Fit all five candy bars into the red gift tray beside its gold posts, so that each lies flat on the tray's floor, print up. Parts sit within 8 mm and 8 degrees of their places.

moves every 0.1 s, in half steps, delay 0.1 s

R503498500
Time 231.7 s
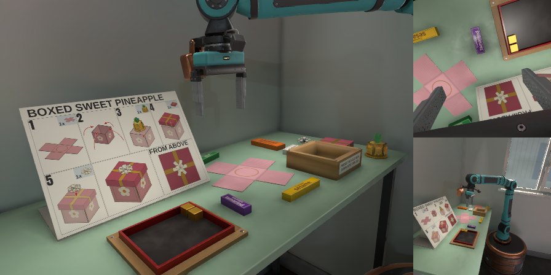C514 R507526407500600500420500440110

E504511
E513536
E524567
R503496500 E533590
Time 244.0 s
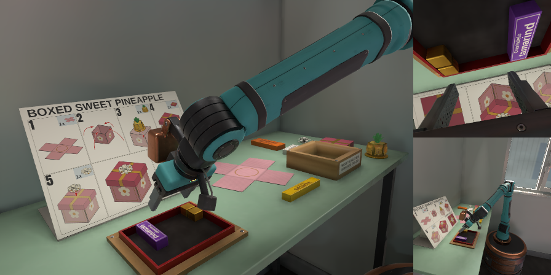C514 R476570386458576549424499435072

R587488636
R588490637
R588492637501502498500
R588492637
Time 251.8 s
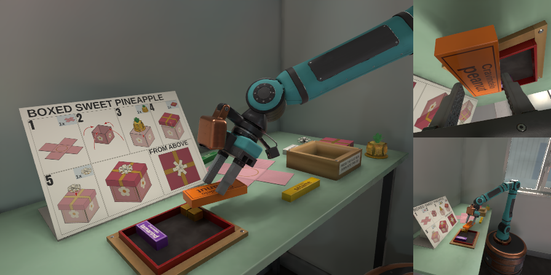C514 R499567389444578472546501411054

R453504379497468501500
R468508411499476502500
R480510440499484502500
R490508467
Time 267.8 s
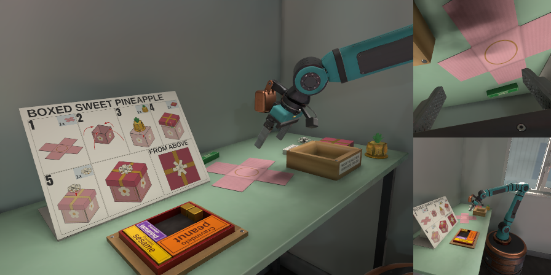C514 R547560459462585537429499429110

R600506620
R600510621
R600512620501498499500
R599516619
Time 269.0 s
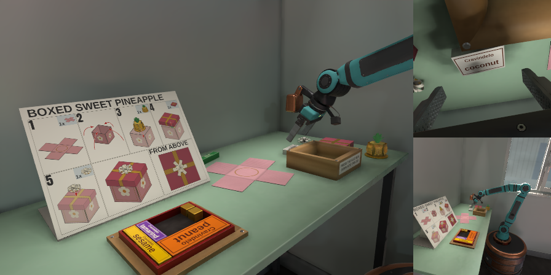C514 R581568501462585536431500428110

R501498499
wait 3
R500498497
R499500496
hold
hold
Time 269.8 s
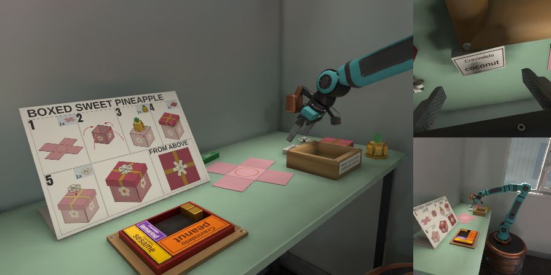C514 R581569501462585536431500428110

R500498500
hold
hold
R497512500500500500493
R494526503500500500486
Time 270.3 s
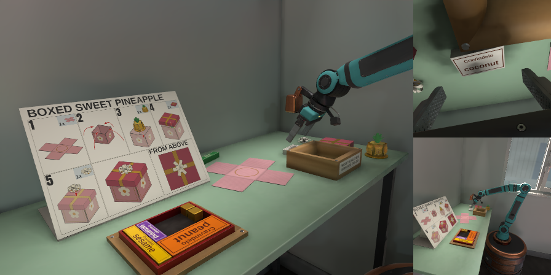C514 R581569501462585536431500428110

R491540505
R490544507
R491540505
R493532504
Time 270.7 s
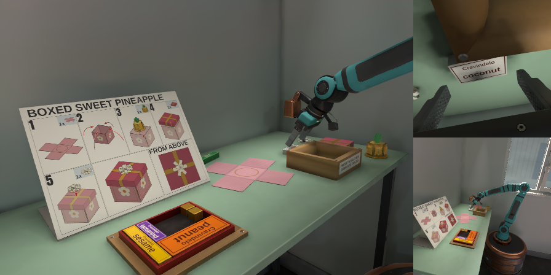C514 R579574502462585536431500428096

R497518503
R500508500500500500497
hold
R501498499500500500486
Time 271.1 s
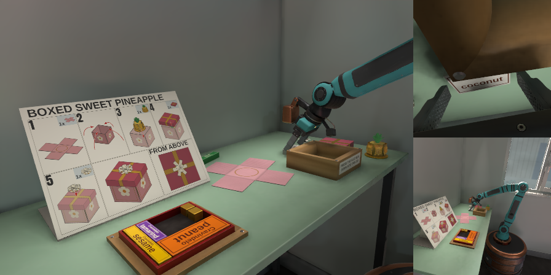C514 R578579503462585536431500428093

hold
hold
hold
R500478500
R496460496
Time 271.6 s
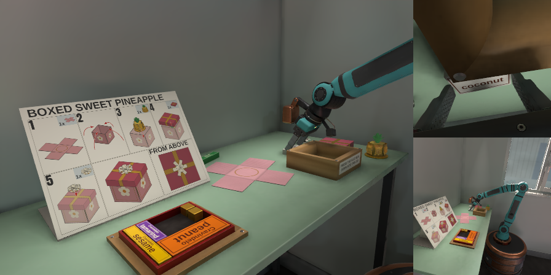C514 R578579503462585536431500428082

R469446477
R437446452
R406456427501502501500
R389470407
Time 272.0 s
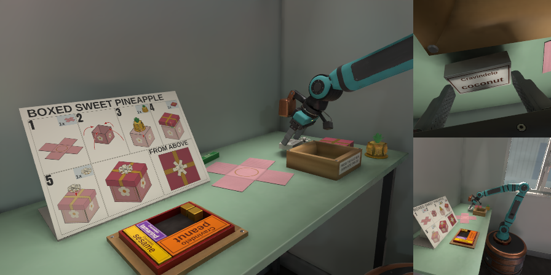C514 R572571498462585536431500428082

R379482394501504501500
R379486387
R378490382499502501500
R380492380499502501500
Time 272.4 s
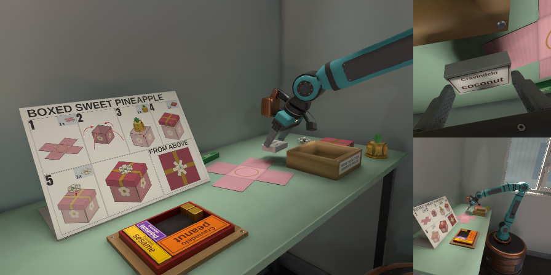C514 R553568482463585538429501429082

R382494377499502501500
R383494376499504501500
R386496374
R389496373499502501500
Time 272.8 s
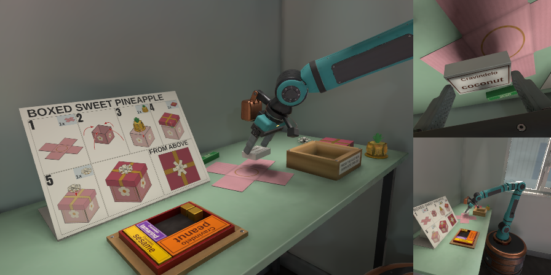C514 R534567462464585538428500431082

R391498371499502501500
R392498370499502501500
R394498367499504501500
R395498366
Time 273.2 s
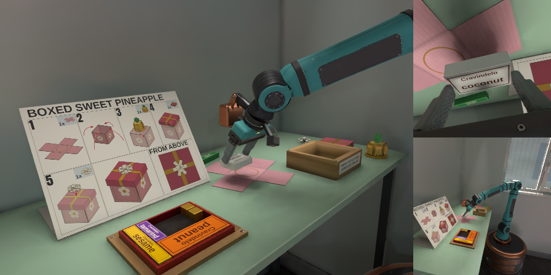C514 R516567442464585539427500432082

R398498366
R400498366499502499500
R402500363497502500500
R403500362499504501500
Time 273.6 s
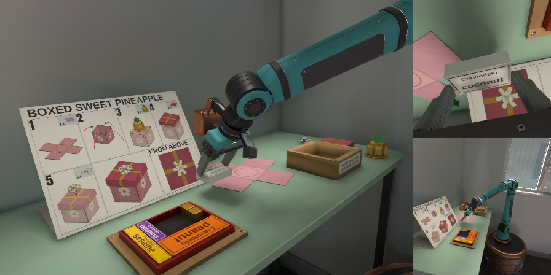C514 R499567420465585540425500433082

R408502362
R413502362
R424504374500502500500
R439506390
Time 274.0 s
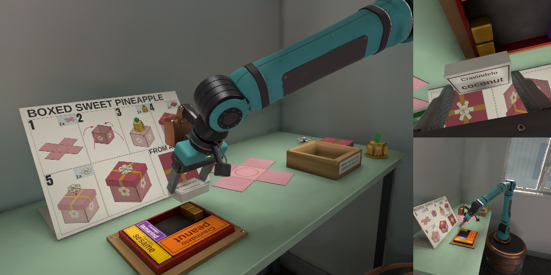C514 R483567397465585540424500435082

R458510417
R474510444
R489508470
hold
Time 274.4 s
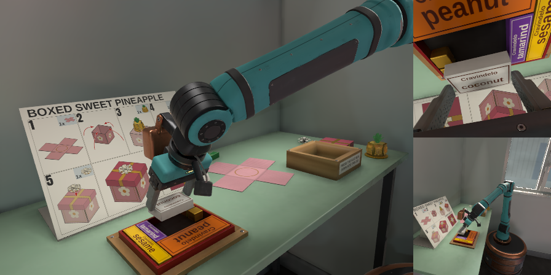C514 R476569384466585541424500435082

hold
R501498498499500502500
hold
R503496500
R503498500
R503504500
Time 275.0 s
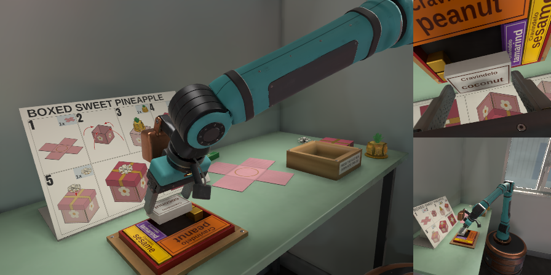C514 R476570383465585540424499435082

R503510500498500499500
R503516500
R502520501
R503522500
